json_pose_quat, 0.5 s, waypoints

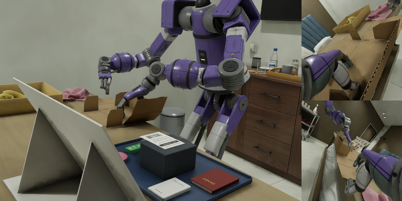R 425 -279 32, 19 40 -90, 39 81 44, 26, tips 16 18 106, 16 75 108, 7 43 74, -10 40 66. L 473 45 17, 0 0 -100, -86 51 0, 56, tips 15 -14 124, 21 -83 125, 4 -86 125, -12 -88 121. Base. Camera 1156 1148 417, -56 -79 -25, -82 57 4
{"right": {"position": [0.425, -0.279, 0.032], "rotation": [0.049, 0.218, 0.950, 0.220], "gripper": 0.026, "thumb": [0.016, 0.018, 0.106], "index": [0.016, 0.075, 0.108], "middle": [0.007, 0.043, 0.074], "ring": [-0.010, 0.040, 0.066]}, "left": {"position": [0.473, 0.045, 0.017], "rotation": [0.001, -0.494, 0.869, -0.002], "gripper": 0.056, "thumb": [0.015, -0.014, 0.124], "index": [0.021, -0.083, 0.125], "middle": [0.004, -0.086, 0.125], "ring": [-0.012, -0.088, 0.121]}, "base": [0.000, 0.000, 0.000]}

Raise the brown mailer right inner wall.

{"right": {"position": [0.427, -0.275, 0.001], "gripper": 0.027}, "left": {"position": [0.470, 0.048, 0.006], "rotation": [0.000, -0.495, 0.869, 0.003], "gripper": 0.064, "thumb": [0.015, -0.008, 0.125], "index": [0.021, -0.087, 0.125], "ring": [-0.013, -0.088, 0.121]}}
